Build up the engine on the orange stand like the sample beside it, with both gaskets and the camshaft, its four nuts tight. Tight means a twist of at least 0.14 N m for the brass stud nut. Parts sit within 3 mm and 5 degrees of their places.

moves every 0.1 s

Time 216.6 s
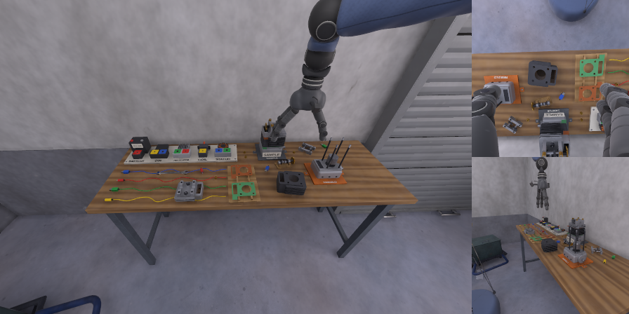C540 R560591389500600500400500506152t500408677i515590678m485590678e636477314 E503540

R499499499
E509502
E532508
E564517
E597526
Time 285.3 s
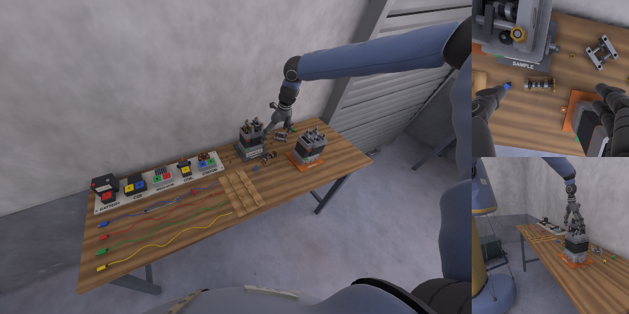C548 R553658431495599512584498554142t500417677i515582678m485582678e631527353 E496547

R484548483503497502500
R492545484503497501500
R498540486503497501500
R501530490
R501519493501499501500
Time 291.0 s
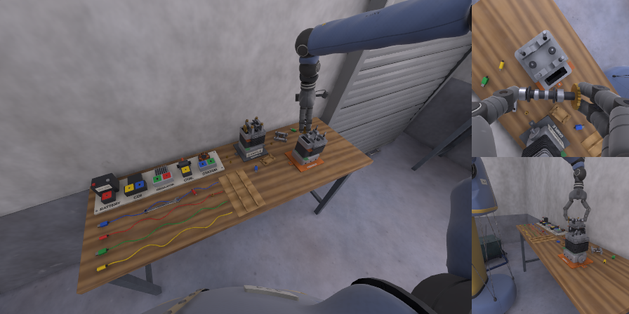C548 R589634429518598491465498407089t500441677i515552678m485552678e627510350 E496547

R529483503500541499500e497494500
R527493502500537499500e502507502
R520507501500534499500e505520505
R512521501500531499500e505528507
R505524500500521499500
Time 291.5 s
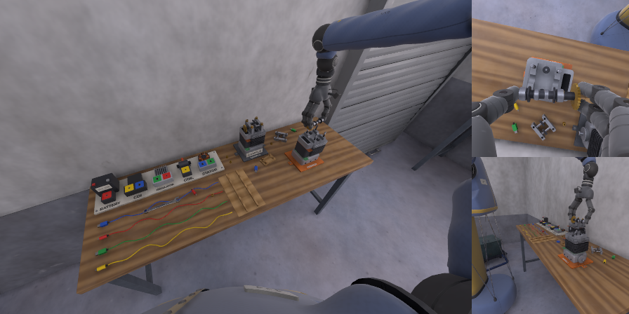C548 R601635430508598480412498452089t500441677i515552678m485552678e630514350 E496547

R500518499500508500500
R498509498
hold
hold
hold
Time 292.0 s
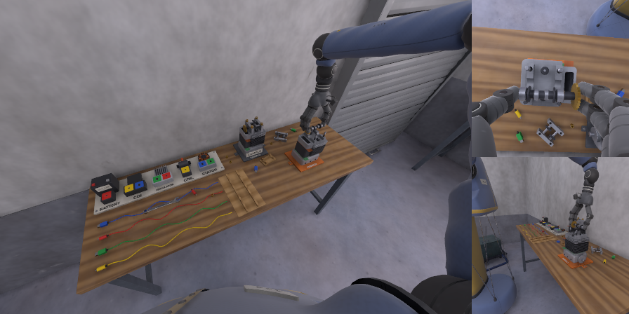C548 R601641430507598479409497459089t500441677i515552678m485552678e631518350 E496547

R500502496
R501506493500501499500
R502509492
R501510493501501499500
R500509494
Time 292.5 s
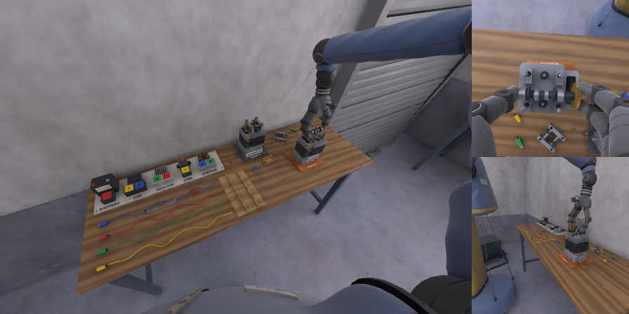C548 R602645428507598480408499460089t500441677i515552678m485552678e633520349 E496547

R499506497
hold
hold
hold
R499497498
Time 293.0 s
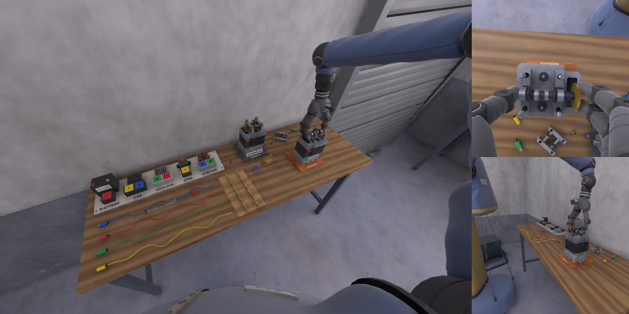C548 R602647427508598480408499460089t500441677i515552678m485552678e634521349 E496547

R499498498
R499499498
R499501498
R499502498
R499502499
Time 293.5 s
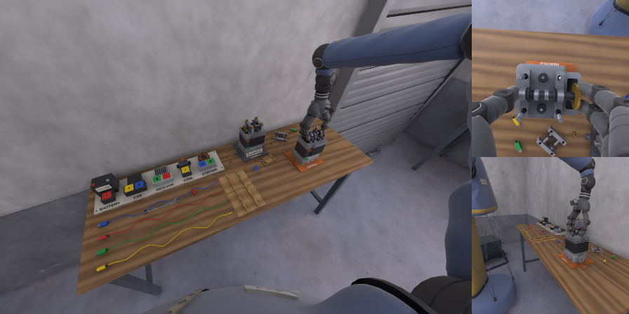C548 R602649427508598480408499460089t500441677i515552678m485552678e634522350 E496547

R499502498
R499502498
R499502498
R499502498
hold
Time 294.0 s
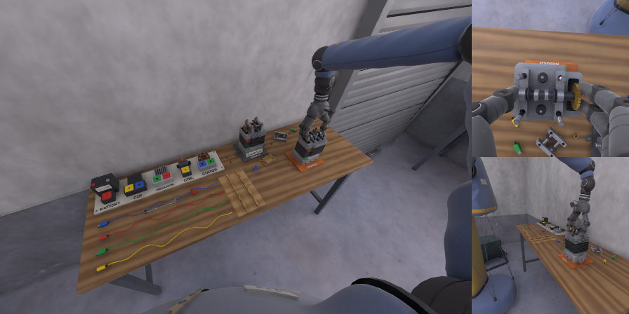C548 R602651427507598480408499460089t500441677i515552678m485552678e634523350 E496547

hold
R499498499
hold
hold
hold
R499497499
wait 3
Rt500515499i500488499m500489499
R499498498t500507500i500494500m500495500
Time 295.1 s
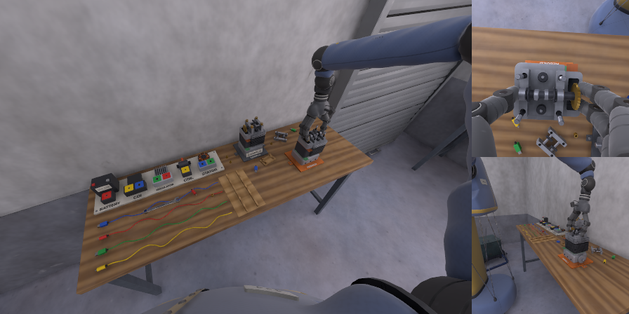C548 R602651427507598480408499460089t500440677i515552678m485552678e634523350 E496547

Rt500499500i500501500m500501500
Rt500498500i500502500m500502500
Rt500497500i500503500m500503500
Rt500497500i500504500m500504500
Rt500492500i500511500m500511500
Rt500495500
